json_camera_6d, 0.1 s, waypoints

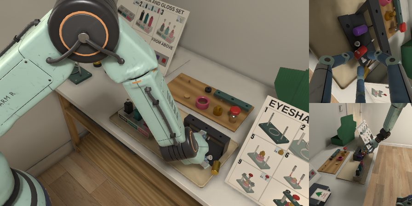R 139 151 870, 33 21 92, 94 -13 -31, 37, tips 0 -26 147, 23 13 147, -23 13 146. Base. Camera 766, 0 -73 -68
{"arm": {"position": [0.139, 0.151, 0.870], "rotation": [-0.053, -0.969, 0.242, 0.942, -0.129, -0.311], "gripper": 0.037, "thumb": [0.000, -0.026, 0.147], "index": [0.023, 0.013, 0.147], "middle": [-0.023, 0.013, 0.146]}, "base": [0.000, 0.000, 0.000]}

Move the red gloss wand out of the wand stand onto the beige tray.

{"arm": {"position": [0.148, 0.157, 0.898], "rotation": [-0.044, -0.967, 0.250, 0.941, -0.124, -0.314], "gripper": 0.037, "thumb": [0.000, -0.026, 0.147], "index": [0.022, 0.013, 0.146], "middle": [-0.022, 0.013, 0.146]}, "base": [0.000, 0.000, 0.000]}
